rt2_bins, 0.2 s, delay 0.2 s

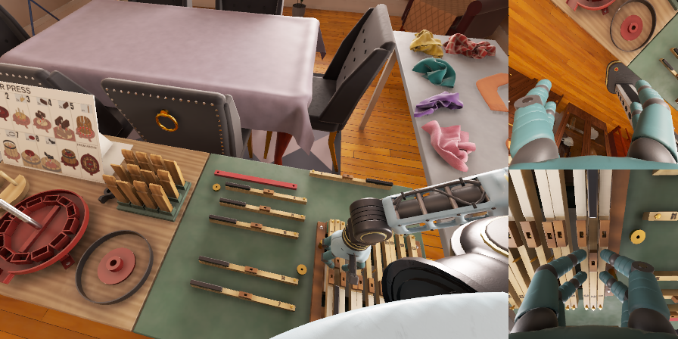R 225 -320 72, 0 0 -100, 60 80 0, 18, tips 19 -16 131, 19 17 131, -19 17 131, -19 -17 131. L 339 407 371, 0 0 -100, 0 -100 0, 112, tips 19 66 131, 19 -66 131, -19 -66 131, -19 66 131. Base. Camera 121 -31 729, 56 -25 -79, -41 -91 0

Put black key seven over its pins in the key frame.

0 132 156 131 128 128 94 216 128 128 128 128 128 128 128 128 128 128 128 128 128 128 128 128 128 128 0 128 128 128 128 128 128 128 128 128 128 128 128 128 128 128
